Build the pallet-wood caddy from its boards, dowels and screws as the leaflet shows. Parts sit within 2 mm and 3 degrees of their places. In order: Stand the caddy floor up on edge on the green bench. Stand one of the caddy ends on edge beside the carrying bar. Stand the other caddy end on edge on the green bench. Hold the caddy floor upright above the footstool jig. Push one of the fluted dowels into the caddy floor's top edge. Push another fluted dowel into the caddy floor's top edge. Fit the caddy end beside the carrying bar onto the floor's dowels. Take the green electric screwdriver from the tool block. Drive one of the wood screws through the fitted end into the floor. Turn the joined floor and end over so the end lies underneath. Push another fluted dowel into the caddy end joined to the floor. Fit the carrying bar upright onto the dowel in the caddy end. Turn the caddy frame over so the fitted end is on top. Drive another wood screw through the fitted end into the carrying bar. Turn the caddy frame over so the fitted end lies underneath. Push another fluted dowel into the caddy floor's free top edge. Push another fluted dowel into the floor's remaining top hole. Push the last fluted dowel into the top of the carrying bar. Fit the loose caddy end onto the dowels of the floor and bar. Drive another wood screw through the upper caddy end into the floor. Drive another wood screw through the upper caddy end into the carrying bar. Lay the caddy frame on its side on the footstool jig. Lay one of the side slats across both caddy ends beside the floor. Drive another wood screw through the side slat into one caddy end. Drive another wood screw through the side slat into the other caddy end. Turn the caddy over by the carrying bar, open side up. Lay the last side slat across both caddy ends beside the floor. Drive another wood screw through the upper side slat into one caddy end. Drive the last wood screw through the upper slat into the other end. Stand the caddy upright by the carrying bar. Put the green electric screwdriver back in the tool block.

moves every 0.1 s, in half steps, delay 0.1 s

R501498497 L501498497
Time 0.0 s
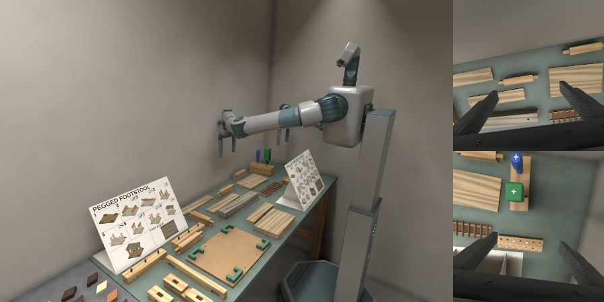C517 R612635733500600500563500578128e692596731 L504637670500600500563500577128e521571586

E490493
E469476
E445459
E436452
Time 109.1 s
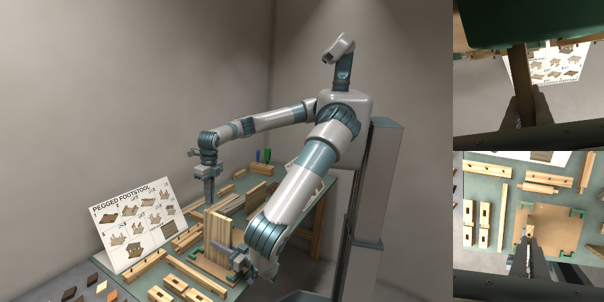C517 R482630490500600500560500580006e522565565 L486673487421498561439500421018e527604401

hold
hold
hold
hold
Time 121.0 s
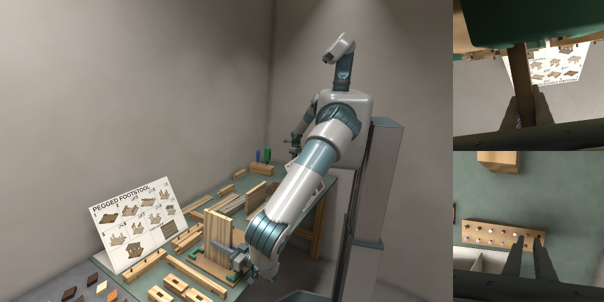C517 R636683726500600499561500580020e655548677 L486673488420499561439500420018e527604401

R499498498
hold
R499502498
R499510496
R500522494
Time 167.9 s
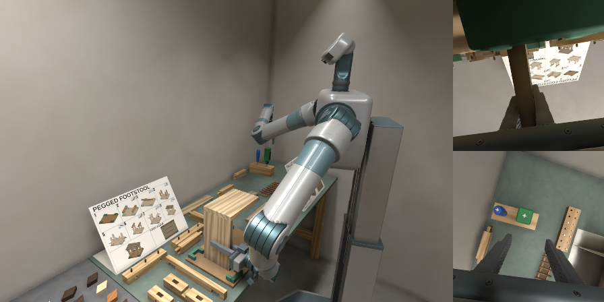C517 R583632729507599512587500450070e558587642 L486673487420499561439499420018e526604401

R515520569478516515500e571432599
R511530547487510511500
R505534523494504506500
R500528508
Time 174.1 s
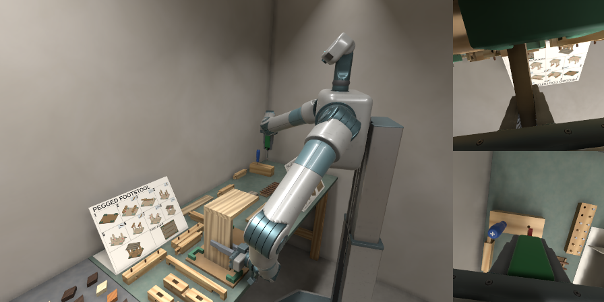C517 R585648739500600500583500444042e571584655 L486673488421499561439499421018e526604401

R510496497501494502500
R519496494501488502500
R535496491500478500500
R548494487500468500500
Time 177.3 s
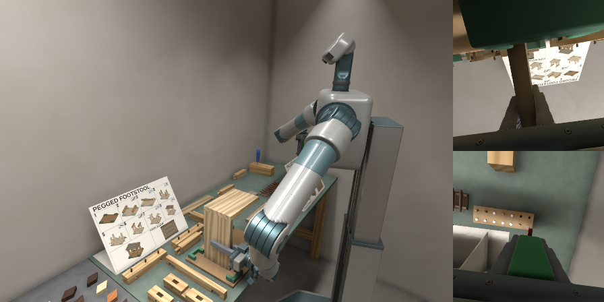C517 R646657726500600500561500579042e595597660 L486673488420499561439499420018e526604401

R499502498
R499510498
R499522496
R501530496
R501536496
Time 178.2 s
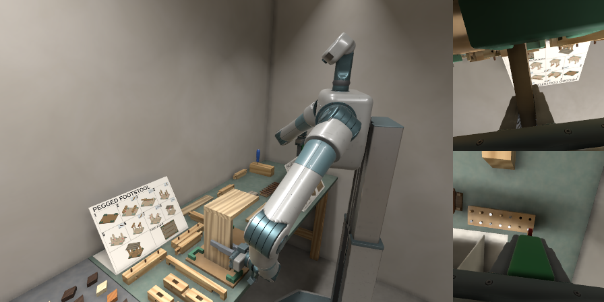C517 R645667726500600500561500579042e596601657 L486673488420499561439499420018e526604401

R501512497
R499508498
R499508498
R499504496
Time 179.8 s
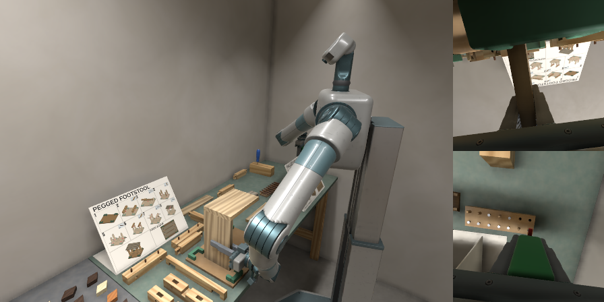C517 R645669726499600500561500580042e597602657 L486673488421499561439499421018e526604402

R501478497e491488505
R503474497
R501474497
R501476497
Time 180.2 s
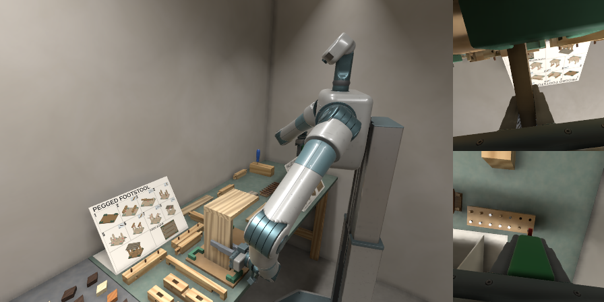C517 R645666726499600500561500579042e596600658 L486673488421499561439499421018e526604401

R501476497
R501474497
R501470497
R501462497
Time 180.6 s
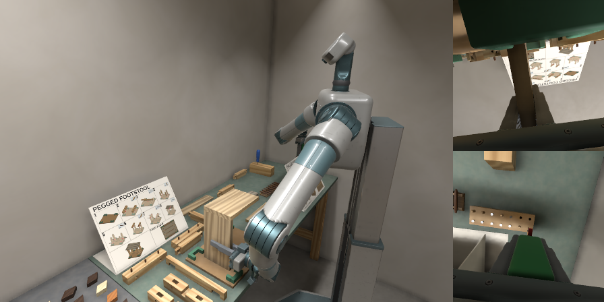C517 R645662726499600500561500579042e595600658 L486673488420499561439499420018e526604401

R501458497
R501460497
R501470497
R501480497
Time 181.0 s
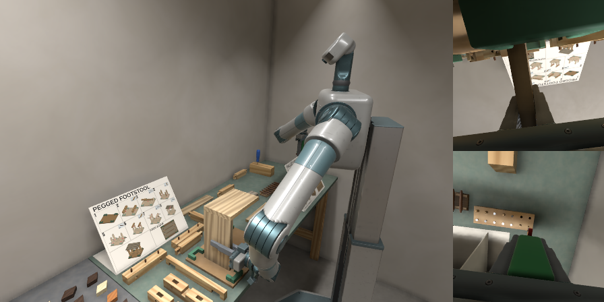C517 R645656726499600500561500579042e595597659 L486673488421499561439499420018e526604401

hold
hold
hold
R506484500505498496500
R511468503510496493500
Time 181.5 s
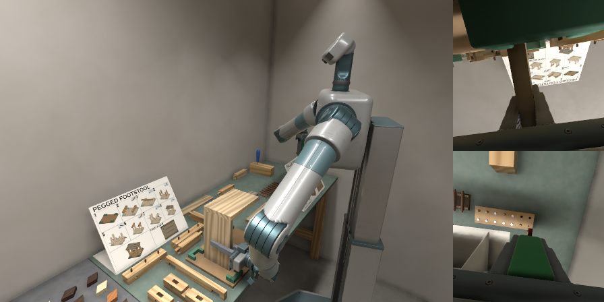C517 R645655726499600500561500579042e595597660 L486673488420499561439499420018e526604401

R519442507519494486500
R524418509525492480500e462506480
R525398513533492477500
R519388515536490476500
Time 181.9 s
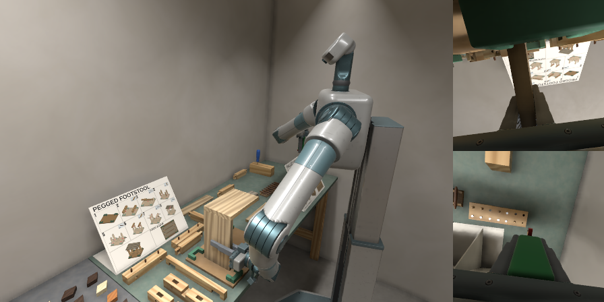C517 R648647728506599510558489581042e591598657 L486673488420499561439499420018e526604401

R514382517536490476500
R505380517536490476500
R500376519537492478500
R491374518538492480500
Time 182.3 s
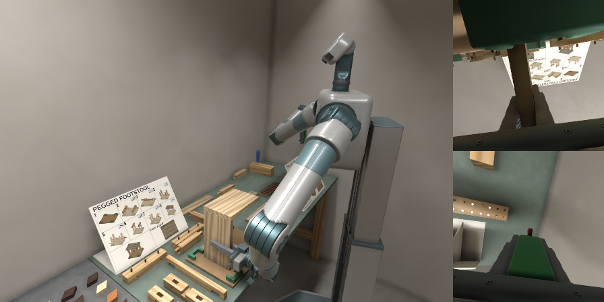C517 R650628731519593532550463579042e585600654 L486673488421499561439499421018e526604401

R484370516538492482500e465498482
R475368514539492484500e465496482
R468368510539492484500e465496482
R461368510539492484500e469498480
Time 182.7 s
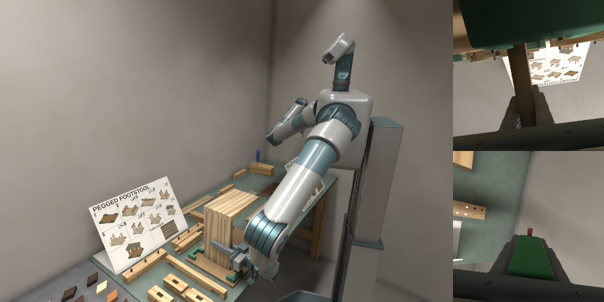C517 R648606734527580553540441570042e579600650 L486673488421499561439499421018e526604401

R456372507538492486500e469498480
R451372505536492487500e471496482
R446374502536490489500e472494484
R442374497534490489500e469494482
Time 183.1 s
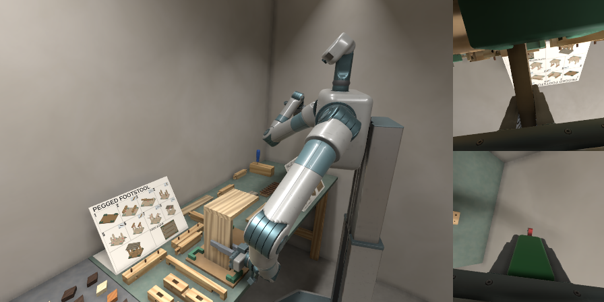C517 R639581736531561573530421554042e573599647 L486673488421499561439499421018e526604402

R437376494534492489500e469494482
R434376491534492489500e469492482
R430380491532492490500
R429382487533490492500
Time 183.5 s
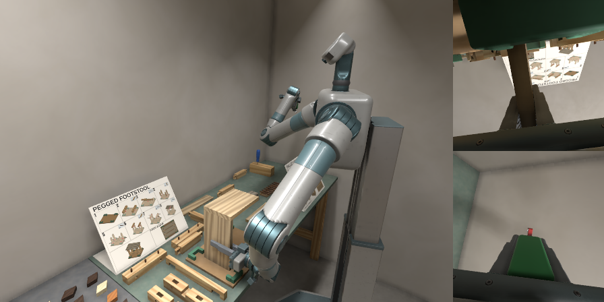C517 R629563736531545584523411540042e569598645 L486673488421499561439499421018e526604402

R425384482531490492500
R424386478531490492500
R421388475531490492500
R420390473531490492500
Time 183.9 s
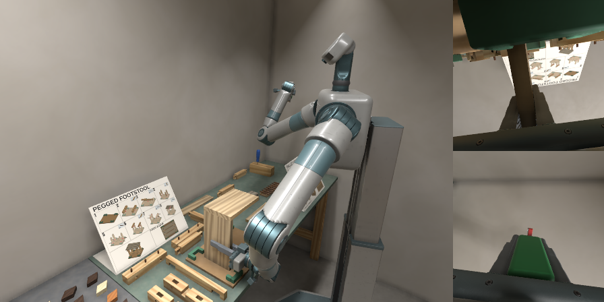C517 R614540732527525593516404521042e563596641 L486673488421499561439499421018e526604401

R417394469529490493500e468490477
R416396468530490495500e465488475
R415398464528490495500
R414398460528490495500
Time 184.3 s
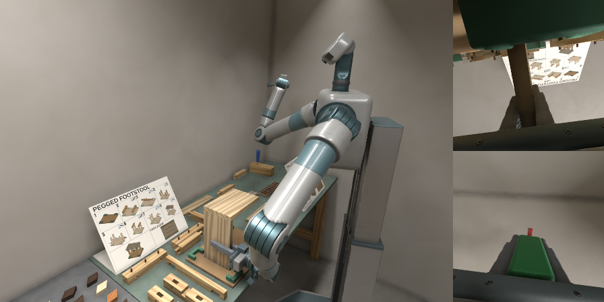C517 R599522727522507597511401504042e558594638 L486673488421499561439499421018e526604401

R412400454527490494500
R412400452528490495500
R410404448528488495500
R408406447528488495500
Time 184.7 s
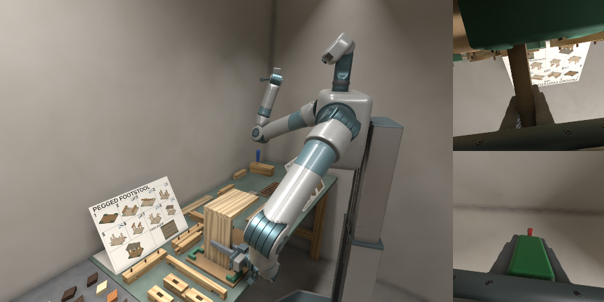C517 R585507721518492598508401491042e554592635 L486674488421499561439499421018e526604401

R411410442528488495500
R410412440528488495500
R409414436525488494500
R409418432525488494500
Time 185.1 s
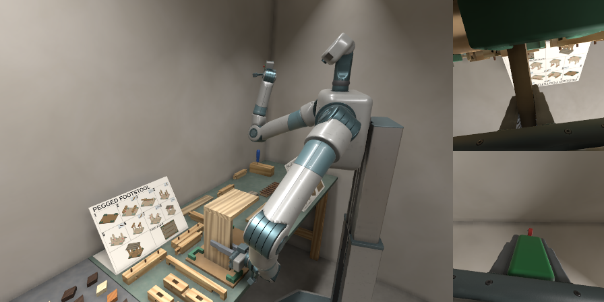C517 R567490710510474596507404473042e549589630 L486673488421499561439499421018e526604401

R408420428526488496500
R410422426526488496500
R410422421526488496500
R410426419526486496500
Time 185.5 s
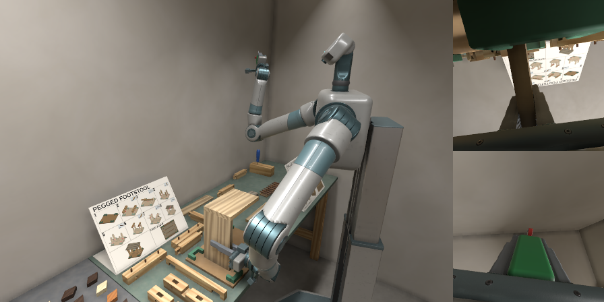C517 R553478699503461592506408461042e545588626 L486673488421499561439499421018e526604401

R410430415526486496500
R410432413524486497500e474490464
R413434410524486497500e473488462
R414436406524486497500
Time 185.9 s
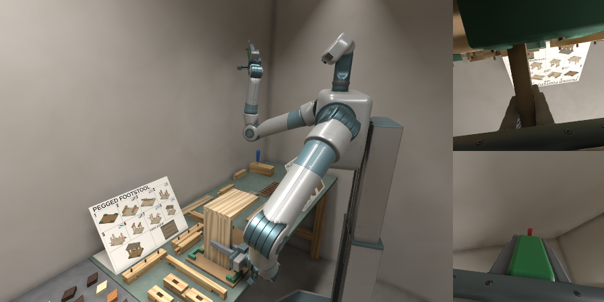C517 R534465683494446584508416447042e539584619 L486673488421499561439499421018e526604401

R414440401526486496500
R416444399526486496500
R418448398524484497500
R419450396524484497500
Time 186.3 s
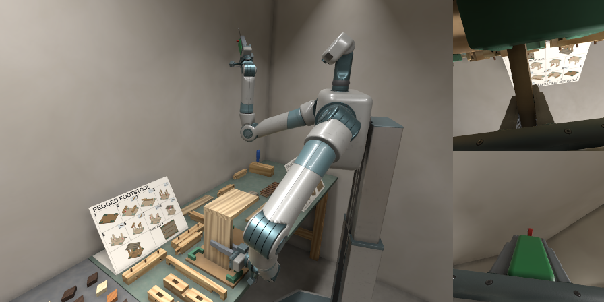C517 R519455665487434574511425435042e536583613 L486673487421499561439500421018e526604401

R420454393524484497500
R421458389526484496500
R425462387526484496500
R428464384524484497500
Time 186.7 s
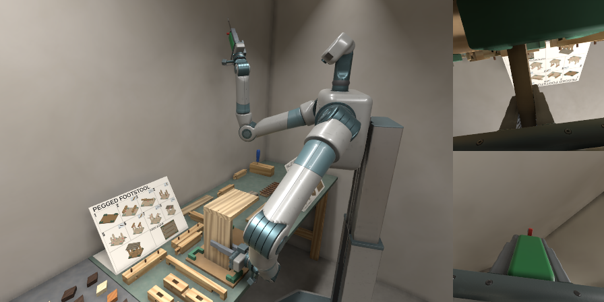C517 R506448649480426564516433427042e534581609 L486673487421499561439500421018e526604401

R432468383524484497500
R433472381524484497500
R435476380524484497500
R436480377524484497500
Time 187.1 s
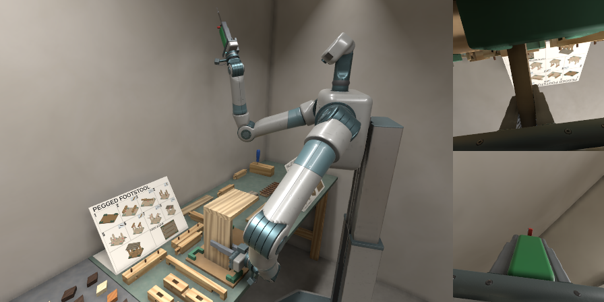C517 R491442625472417548523445419042e530579602 L486673487421499561439500421018e526604401

R440484376524482497500
R446488383524484497500
R466492418518488497500
hold
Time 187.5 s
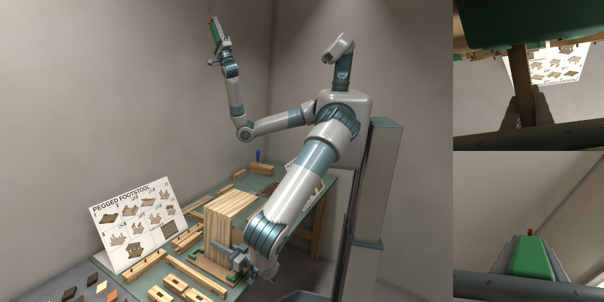C517 R482440606467412535529455415042e529579598 L486673487421499561439500421018e526604401

R500496492
hold
hold
R505496503
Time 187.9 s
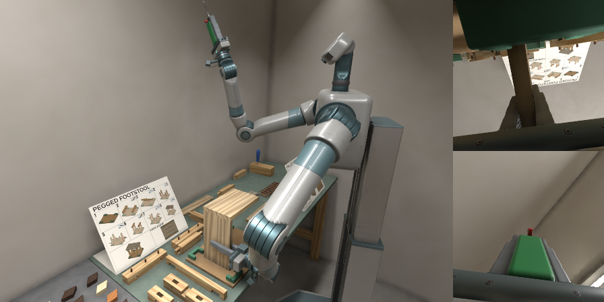C517 R479440601466411530531459414042e529578598 L486673487421499561439499421018e526604401

hold
R508496504
R508496506
R509496508
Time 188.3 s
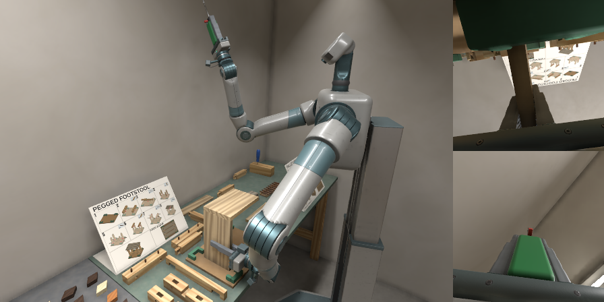C517 R479440601466411530531459414042e529578598 L486674487421499561439500421018e526604401

hold
hold
hold
hold
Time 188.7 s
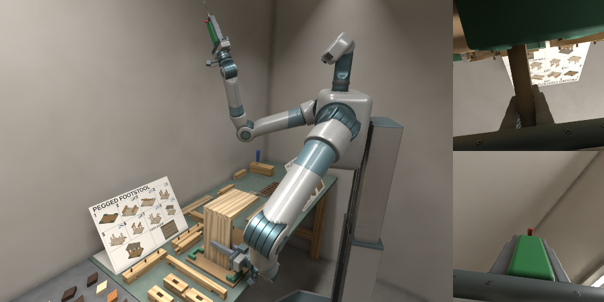C517 R480440601466411530531459414042e529578599 L486674487421499561439499421018e526604401

hold
R487498458508494500500
R469498415516490497500
R456502380522484497500
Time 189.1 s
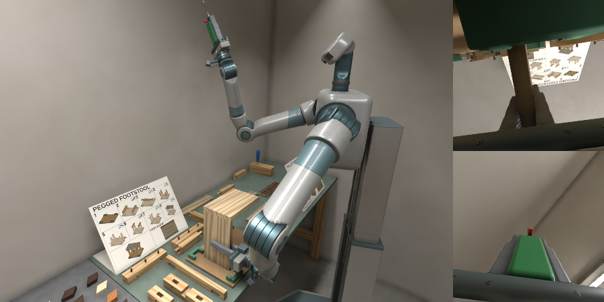C517 R478440598465410528532461414042e529578599 L486673487421499561439499421018e526604401

R456504367524482497500
R458508366526482496500
R462512367528482495500
R465518368528482495500
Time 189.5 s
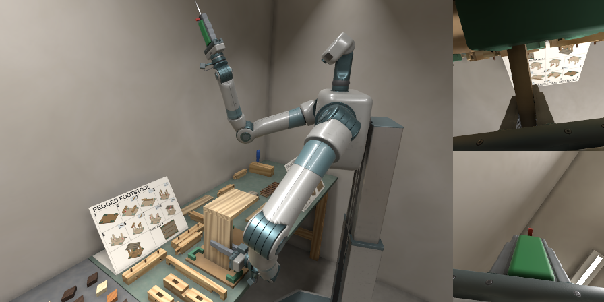C517 R470442575461408511540473413042e528578593 L486674487421498561439500421018e526604401

R467522368528482495500
R471526367528482495500
R474530365528482495500
R477536367530482495500
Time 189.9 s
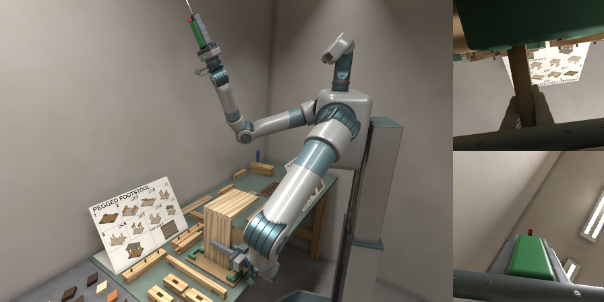C517 R464446551459409491549486414042e527578588 L486674487421498561439499421018e526604401

R482540369530482495500
R484546369530482495500
R489550371532482494500
R491554373531482492500
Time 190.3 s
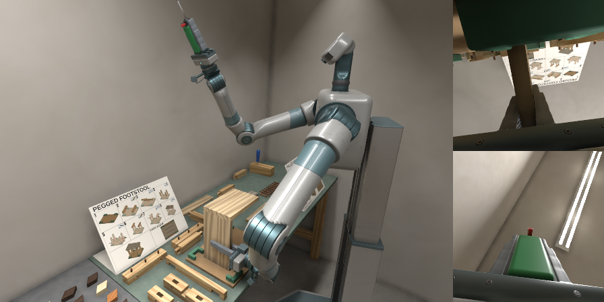C517 R459455525459414469559501419042e526579582 L486674487421498561439499421018e526604401

R496558373533482492500
R500562379534482494500
R502568380534482494500
R507574382536480493500
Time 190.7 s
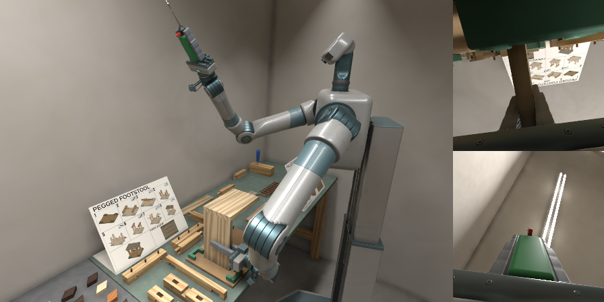C517 R458467503460424449568514428042e526577583 L486674487421498561439499421018e526604402

R510578384536482493500
R513582389537482492500
R516586392539482492500
R518592396541482491500
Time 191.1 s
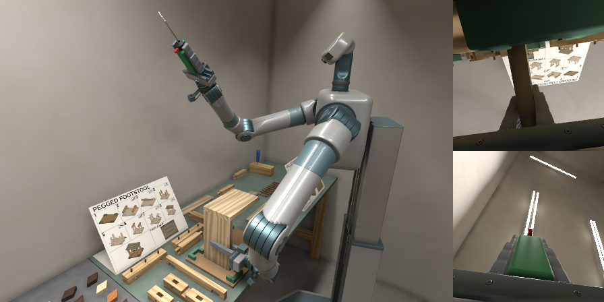C517 R459482482464439429576525440042e525572586 L486673487421499561439499421018e526604401

R521596401541482491500
R524600409541482491500
R527602414543482491500
R530602423544484493500
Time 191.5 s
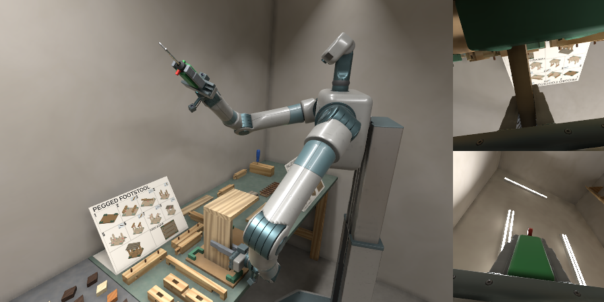C517 R462497467469457415582533453042e523567588 L486674487421498561439499421018e526604402

R531602432544484493500
R531602440543486491500
R532600448543486491500
R534600456546488492500
